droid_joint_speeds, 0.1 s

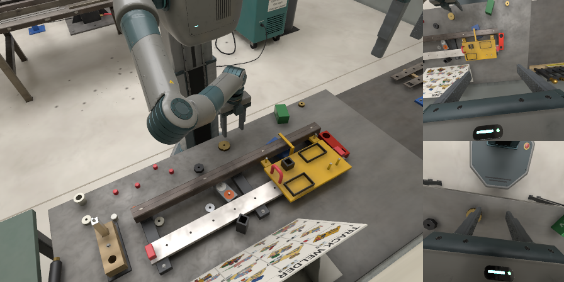R joints 71 14 -118 129 -126 78 -55, 311 -31 44, 0 0 -100, 4 100 0, 69. L joints 118 31 -101 84 113 -97 52, 649 194 509, 0 0 -100, 0 100 0, 128. Torso joints 830. Base. Camera 926 -448 835, -58 30 -76, 51 86 -5

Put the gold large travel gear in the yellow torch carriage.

[0.13, 0.31, -0.02, 0.13, 0.02, -0.08, -0.14, 0.46, 0.00, 0.00, 0.00, 0.00, 0.00, 0.00, 0.00, 0.00, 0.000, 0.000, 0.000, 0.00]
